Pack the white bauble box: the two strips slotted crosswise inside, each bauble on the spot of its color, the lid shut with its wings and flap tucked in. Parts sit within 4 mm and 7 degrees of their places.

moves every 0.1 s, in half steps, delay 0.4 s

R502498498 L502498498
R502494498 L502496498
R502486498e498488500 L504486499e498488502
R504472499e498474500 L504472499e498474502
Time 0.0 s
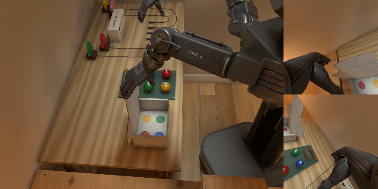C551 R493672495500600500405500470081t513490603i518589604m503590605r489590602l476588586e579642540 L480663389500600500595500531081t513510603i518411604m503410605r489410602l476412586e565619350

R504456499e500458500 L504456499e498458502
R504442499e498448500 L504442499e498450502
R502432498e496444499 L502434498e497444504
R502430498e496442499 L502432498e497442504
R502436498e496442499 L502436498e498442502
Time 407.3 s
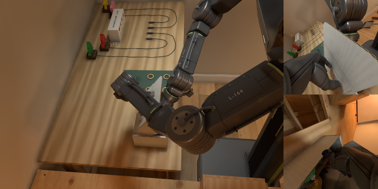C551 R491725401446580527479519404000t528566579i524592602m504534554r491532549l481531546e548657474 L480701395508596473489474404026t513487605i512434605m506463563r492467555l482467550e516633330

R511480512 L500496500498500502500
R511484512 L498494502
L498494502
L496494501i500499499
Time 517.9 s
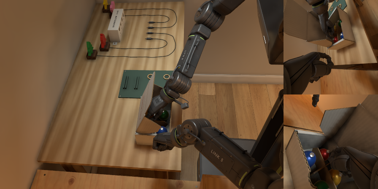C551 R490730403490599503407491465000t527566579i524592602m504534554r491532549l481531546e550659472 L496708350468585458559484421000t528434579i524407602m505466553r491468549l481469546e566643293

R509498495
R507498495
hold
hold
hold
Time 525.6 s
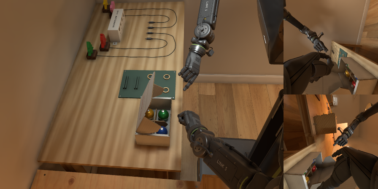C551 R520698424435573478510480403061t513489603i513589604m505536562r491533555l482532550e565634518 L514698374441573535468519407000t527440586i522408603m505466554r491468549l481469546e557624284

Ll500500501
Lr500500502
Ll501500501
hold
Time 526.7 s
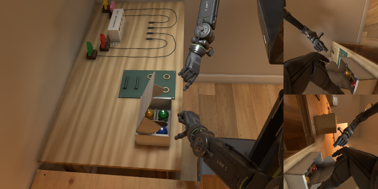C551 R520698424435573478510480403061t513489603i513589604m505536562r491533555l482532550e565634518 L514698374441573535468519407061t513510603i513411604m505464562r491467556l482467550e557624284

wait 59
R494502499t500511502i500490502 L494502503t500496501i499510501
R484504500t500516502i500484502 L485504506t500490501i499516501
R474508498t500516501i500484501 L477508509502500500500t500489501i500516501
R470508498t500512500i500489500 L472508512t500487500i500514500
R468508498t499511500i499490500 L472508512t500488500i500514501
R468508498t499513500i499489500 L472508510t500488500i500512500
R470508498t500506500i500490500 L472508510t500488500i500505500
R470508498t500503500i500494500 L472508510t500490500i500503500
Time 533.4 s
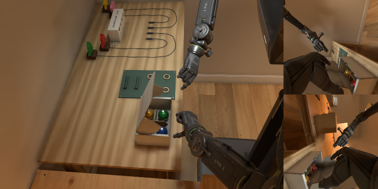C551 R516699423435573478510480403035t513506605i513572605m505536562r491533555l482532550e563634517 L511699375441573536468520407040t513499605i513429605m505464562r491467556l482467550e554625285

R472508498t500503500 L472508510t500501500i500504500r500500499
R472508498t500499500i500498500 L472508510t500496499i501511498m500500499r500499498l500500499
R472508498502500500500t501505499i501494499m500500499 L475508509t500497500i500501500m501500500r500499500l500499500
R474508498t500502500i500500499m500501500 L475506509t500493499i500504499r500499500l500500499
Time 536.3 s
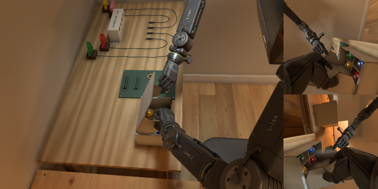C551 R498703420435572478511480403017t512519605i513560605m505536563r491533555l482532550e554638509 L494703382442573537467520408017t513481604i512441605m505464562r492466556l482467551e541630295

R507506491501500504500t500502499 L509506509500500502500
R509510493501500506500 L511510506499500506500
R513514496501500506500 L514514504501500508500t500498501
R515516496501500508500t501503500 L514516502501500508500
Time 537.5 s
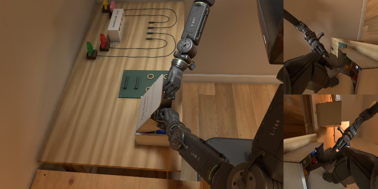C551 R501708417430568479512482402016t513519604i513560605m505536563r491533555l482532550e559645506 L498708384437568537466518408016t512481605i512441605m505464562r492466556l482467551e546637296

R503500506 L503500494
R503500506 L503500494
Lt501499500
R503498504 L501498496
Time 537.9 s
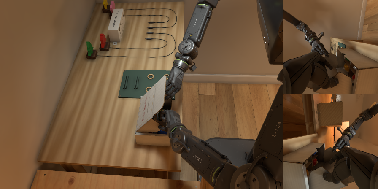C551 R502709417429567479512482402016t513519604i513560605m505536563r491533555l482532550e562647506 L498709384436567537466518408016t512481605i512441605m505464562r492466556l482467551e548638296

R501498504 L501498496t501499499
R501498506 L501498496
L503500496
R503500506 L503500494
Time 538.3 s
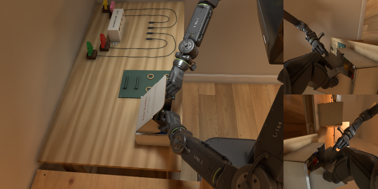C551 R502709418429567479512482402016t513519604i513560605m505536563r491533555l482532550e563647506 L498709383436567537466518408016t512481605i512441605m505464562r492466556l482467551e548638295

R503500508t500501500 L501500492
R503500508t500499500 L501498492t500500501
R503498506 L501498494t500501501
hold
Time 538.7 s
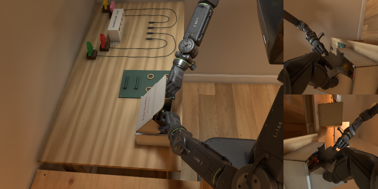C551 R502709419429567478512482402016t513520604i513560605m505536563r491533555l482532550e563647507 L498709382436567537466518408016t513481604i512441605m505464562r492466556l482467551e548637295

hold
hold
R510498503 L509496495498498498500t500505500i500495500
R522496505 L519492493497496494500t500506500i500494500
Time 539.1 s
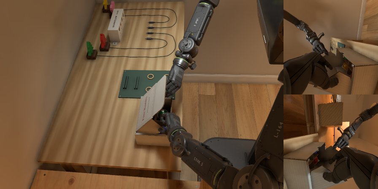C551 R502709420429567479512482402016t513519604i513560605m505536563r491533555l482532550e564647507 L498709381436567537466518408016t513481604i512441605m505464562r492466556l482467551e548637295

R538494505502504498500 L534486486494494487500
R552492505504508497500 L548482486493492481500
R562490502507512495500e496476518 L559480482491490477500
R569490497509516493500e494478515 L563478480490488472500
R570490491511520493500e489486505 L551476469486484470500
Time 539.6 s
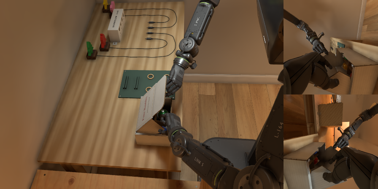C551 R505709421429567479512482402016t513519604i513560605m505536563r491533555l482532550e565646508 L500708380438570535468518407024t513486605i512435606m505464562r492466556l482467551e549635293

R567490485513524494500e491502495 L530476454482480469500
R560490478515526494500e490514483 L504478438478476469500
R552490473517528494500 L484480427476474469500
R547490468517530492500 L467480429474472468500
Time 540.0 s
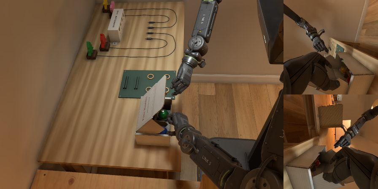C551 R513707421429569486505485401016t513519604i513560605m505536563r491533555l482532550e565643511 L508706377445578529475517405025t513487605i512435606m505464562r492466556l482467551e550628289

R541490463517530494500 L454480437474474466500
R536488454515528494500 L439478455472476466500
R529486449515526494500 L423476469470478466500e383392573
R521486450513522494500 L416474483472480468500e397412575
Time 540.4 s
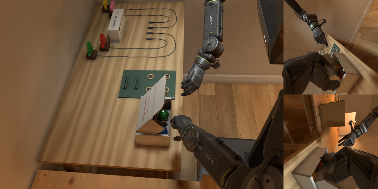C551 R522706418431572502490493401016t513519604i513560605m505536563r491533555l482532550e563646507 L509703367456589512489509401025t513487605i512435606m505464562r492466556l482467551e544615287

R516488454511520493500e490530452 L414476492473482472500e415432575
R514488455509518495500e489534432 L419476505477486473500e437464564
R512490457508518497500e497536433 L414476525482494471500e452508554
R511492463508516497500e506536440 L409478544488500466500e459546551
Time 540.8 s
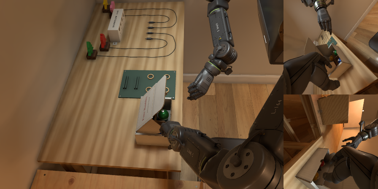C551 R528704411435574519475502403016t513519604i513560605m505536563r491533555l482532550e562654497 L500700359474596495503495400025t513487605i512435606m505464562r492466556l482467551e529600295

R509494475e514528459 L414480567497510465500e457568561
Re517518478 L426486585502516468500
L446494598503516476500
L465500606500514482500
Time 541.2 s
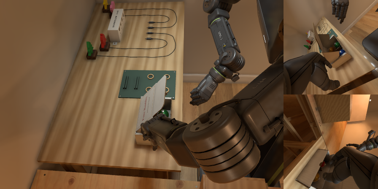C551 R529703404439574529465508407016t513519604i513560605m505536563r491533555l482532550e561660486 L486697359489597480508481402025t513487605i512435606m505464562r492466556l482467551e520598304

R504498503500500500500 L483508609497512490500
L496512606495510493500
L510512592494508497500e473514581
L522510578494506499500e479502568
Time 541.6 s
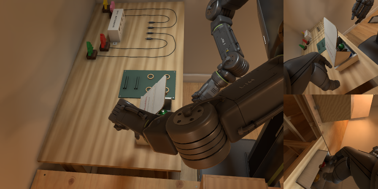C551 R530702402441574532462510408016t513519604i513560605m505536563r491533555l482532550e563662484 L474695374506598480496480402025t513487605i512435606m505464562r492466556l482467551e512607317

L530506559494502499500
L537504543
L538502533496500501500
L535502525496500501500
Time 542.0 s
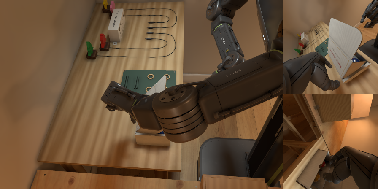C551 R530702402441574532462510408016t513519604i513560605m505536563r491533555l482532550e564662484 L474697388508597477491478403025t513487605i512435606m505464562r492466556l482467551e508610331

L526502516
hold
hold
hold
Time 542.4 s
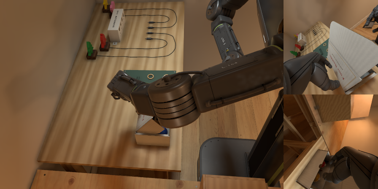C551 R530702402441574532462510408016t513519604i513560605m505536563r491533555l482532550e564662484 L479698395508596474490475404025t513487605i512435606m505464562r492466556l482467551e506608335

hold
L508502499500502500500
L512504500
L514508500500502498500
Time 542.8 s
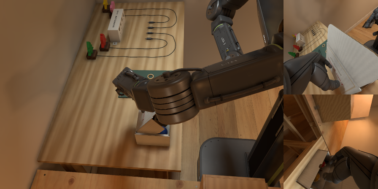C551 R530702402441574532462510408016t513519604i513560605m505536563r491533555l482532550e564662484 L481698397508596473490474404025t513487605i512435606m505464562r492466556l482467551e506608336

L512508500
L510508499
L510508499
L510508499
L510510499
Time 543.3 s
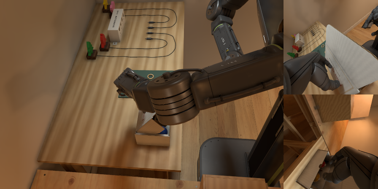C551 R530702402441574532462510408016t513519604i513560605m505536563r491533555l482532550e564662484 L483699397508596473489474404025t513487605i512435606m505464562r492466556l482467551e506608335

L510512499
L510514499
hold
Li501499500
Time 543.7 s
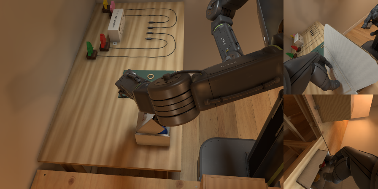C551 R530702402441574532462510408016t513519604i513560605m505536563r491533555l482532550e564662484 L484701396508596473489474404025t513487605i512435605m505464562r492466556l482467551e506609335

hold
hold
L508506499i500498500
L514512498500498502500
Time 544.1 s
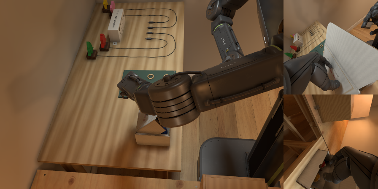C551 R530702402441574532462510408016t513519604i513560605m505536563r491533555l482532550e564662484 L485703396508596473489474404025t513487605i512435605m505464562r492466556l482467551e507610335

L521522497
L523530497e499510510
Re506504499 L525538497e501518508
R498502500e514508498 L527542498e505530505
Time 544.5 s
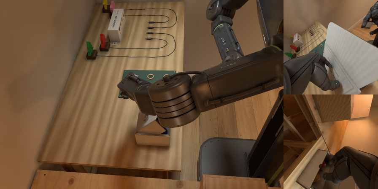C551 R530702402441574532462510408016t513519604i513560605m505536563r491533555l482532550e564662484 L485703396508596473489474404025t513487605i513435605m505464562r492466556l482467551e507610335

R484510500501500496500e516508498 L525546497e510542499
R469520502499502494500 L521544497
R461534503499502492500 L516540498
R459542503499500494500 L510528499i500498500
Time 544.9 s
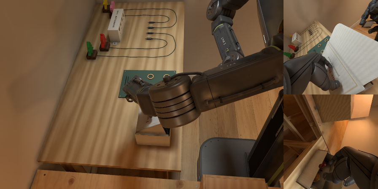C551 R530702402441574532462510408016t513519604i513560605m505536563r491533555l482532550e564663484 L489709396508596473490474404025t513487605i513435605m505464562r492466556l482467551e507612336

R469538504 L502510500
R484526502 L492492501
R496514501 L469484502500500502500
L447484507499500504500i500498501
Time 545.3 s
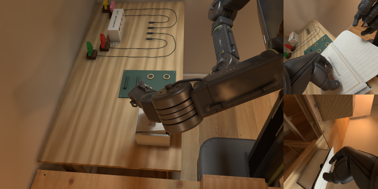C551 R524708402445577533462512408016t513519604i513560605m505536563r491533555l482532550e565663483 L491715396508596473490474404025t513487605i513435605m505464562r492466556l482467551e508618336

L428496508499500506500i500499501
L418508509i500501500
L424514510
L436516508501500504500
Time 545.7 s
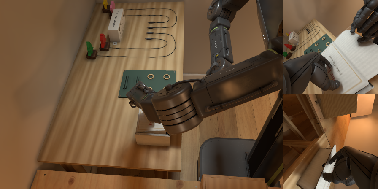C551 R522710402445577532463512408016t513519604i512560605m505536563r491533555l482532550e565663483 L488714396507596473490474404026t513487605i513433605m505464562r492466556l482467551e508618337

L459510505i500501500
Ri500500501
hold
hold
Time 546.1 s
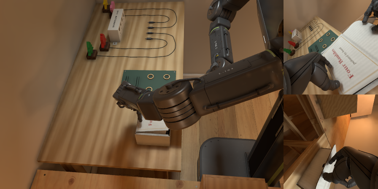C551 R522711402445577532463512408016t513519604i512560605m505536563r491533555l482532550e565663483 L475715398506596473490474404026t513487605i513434605m505464562r492466556l482467551e509624344

hold
hold
L504504501
Ri501500499 L504508501
L504512503
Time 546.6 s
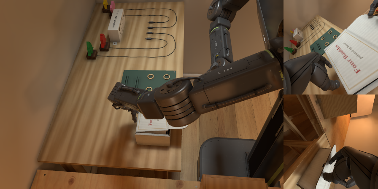C551 R523711402445577532463512408016t513519604i512559606m505536563r491533555l482532550e565663483 L472716398504596474491474404026t513487605i513435605m505464562r492466556l482467551e510626345

L502510502
L502510502498500500500
L502508502
Ri499500500
hold
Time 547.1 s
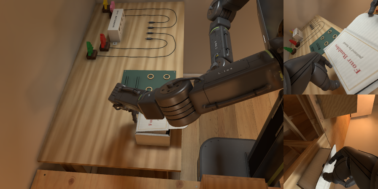C551 R522711402445577532463512408016t513519604i513559605m505536563r491533555l482532550e565663483 L472718398504596474491474404026t513487605i513435605m505464562r492466556l482467551e510627347

R500500500500500498500
Li500498500
L502504498500500500500i499497500
hold
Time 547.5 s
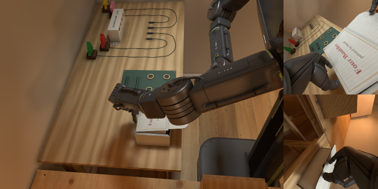C551 R523710403445577532463512408016t513519604i513560605m505536563r491533555l482532550e565663483 L472719398505596473491474404025t513487605i513436605m505464562r492466556l482467551e510628348

hold
Ri500500501
R502504500500500502500 Li499496501
R506514499 L502506498
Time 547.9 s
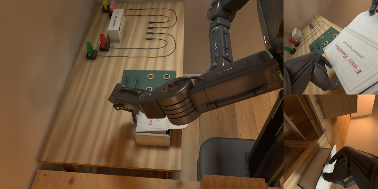C551 R522711403445577532463512408016t513519604i512559605m505536563r491533555l482532550e564663483 L472719399505596473490474404025t513487605i513436605m505464562r492466556l482467551e510628348

R508526499499500504500 Li499495501
R508536499501500506500 L503510496
R508542499501500506500 Li499494500
R508546499501502508500i501500499 Li499493500
R506546499497504504500
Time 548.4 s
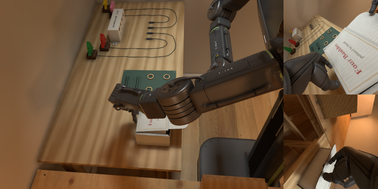C551 R523712402445577532463511408016t513519604i512560606m505536563r491533555l482532550e565663483 L472719399505596474490474404024t513487605i513437605m505464562r492466556l482467551e511628348

R504542499490510497500 Li499492500
R502540498484518488500
R500540498476526481500e512508489 Li499491501
R500542498475532476500 Li499491501
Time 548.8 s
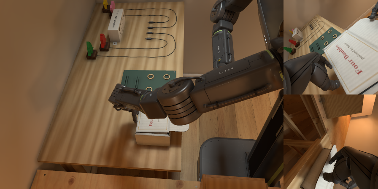C551 R524719402442575533461510408016t513519604i513560605m505536563r491533555l482532550e568665481 L472719399505596474491475404024t513487605i513437605m505464562r492466556l482467551e511629348

R500544498473534472500i500501501
R498544500477530475500 Li499490501
R496542501481526477500
R494536501486520484500
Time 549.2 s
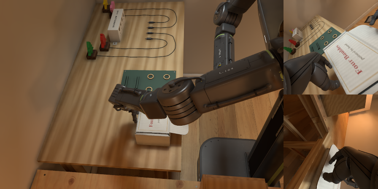C551 R525726402452582531451504413016t513519604i513559605m505536563r491533555l482532550e571666479 L472719399505596474491475404025t513487605i513436605m505464562r492466556l482467551e511629348

R492532501491514489500 Li499490500
R488522502497508496500 Li499489500
R479508503499504504500
R471488502500500512500i499502500 L504510499
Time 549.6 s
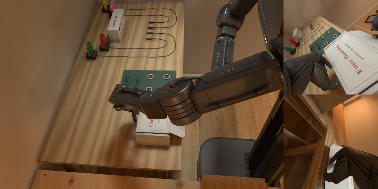C551 R525732402466590527440501420016t513519604i513559605m505536563r491533555l482532550e573668477 L472719398505596474491475404025t513487605i513436605m505464562r492466556l482467551e511629348

R467474504503498521500i499503500 Li499489500
R467462504505496521500i498504500 L508510499i499489500
R471456506507494519500
R473452504510488515500i498505500 Li500488500
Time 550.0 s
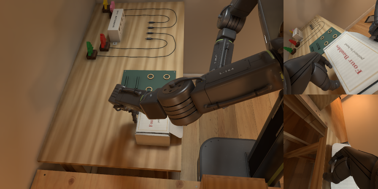C551 R523735402470592526436501423015t513519604i514558605m505536563r491533555l482532550e573668475 L472719398505597474491475404025t513487605i512436605m505464562r492466556l482467551e511629348

R473450504513482510500e465482519
R471450506515478506500i499505501e455478520 Li500488500
R469454506518476504500i499505501e449474519 Li500488500
R465460505520474505500i499505501
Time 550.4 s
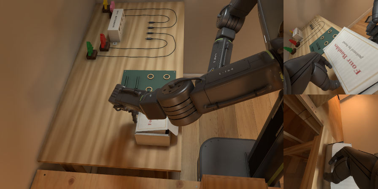C551 R518730402460587528438497422015t513519604i513558605m505536563r491533555l482532550e571668477 L472719398504597474491475404025t513487605i512436605m505464562r492466556l482467551e511628347

R459466507518476504500 Li500487501
R455476508515482506500
R453486508511488510500
R455496506509492511500i499502500 Li501486500
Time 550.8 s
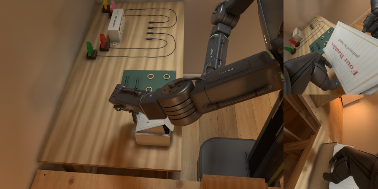C551 R513722403453583530447501415016t513519604i512560605m505536563r491533555l482532550e564664480 L472719398504596474491475404025t513487605i512435605m505464562r492466556l482467551e511628348

R457502504506496513500
R467504504503498510500i500501500
Li500486499
hold
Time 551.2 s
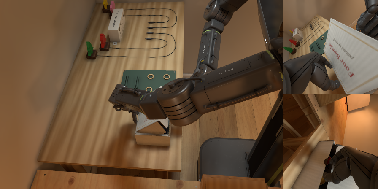C551 R506719404447579532456507410017t513519604i512561606m505536563r491533555l482532550e559661480 L472719398504597474491475404025t513487605i512435606m505464562r492466556l482467551e511628347

Ri500501499
Li500486499
Ri499500500
R502498500r500501501
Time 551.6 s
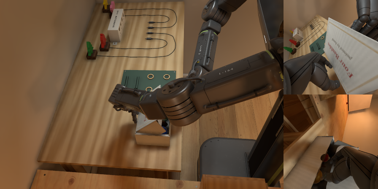C551 R501719405443576532457506410017t513519604i513561606m505536563r491533555l482532550e558661479 L472719398504597474491475404025t513487605i513435606m505464562r492466556l482467551e511628347

R514494500501500496500 Li500486500
R529488498499500492500
R543480496497502490500 L504508501
R551472495497502490500
R553462495497504492500
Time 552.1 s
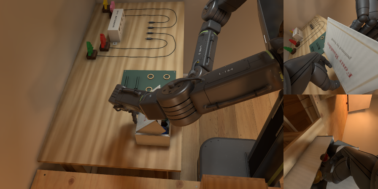C551 R502719405443576532457506410017t513519604i512560605m505536563r492534556l482532550e558661480 L472719398504596474491475404026t513487605i513434604m505464562r492466556l482467551e511628347

R553456497497504494500e510500513 Li499486501
R549454497e508500513
R549458497i500499499e509502509
R549464497500500500500e511504506
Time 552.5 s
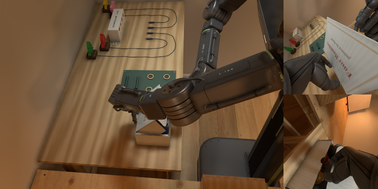C551 R509715404447579532457507410017t513519604i512560605m505536563r492534556l482532550e560661481 L472719398504596474491474404026t513487605i513434605m505464562r492466556l482467551e511628348

R547466496502498502500i501499500
R537464497505496507500
R524462499508494513500
R512460500510492515500 L504510499i499485499
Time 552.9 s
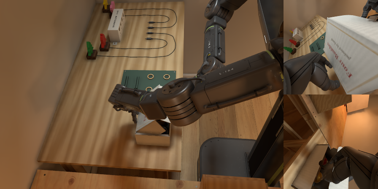C551 R517708403449580531456507411016t513519604i512559605m505536563r492534556l482532550e562662483 L472719398505596474491475404025t513487605i513435606m505464562r492466556l482467551e511628347

R506462501510492515500
R502468500508492513500 L504508499i498485498
R500474502507494511500e504502501
Le499498508
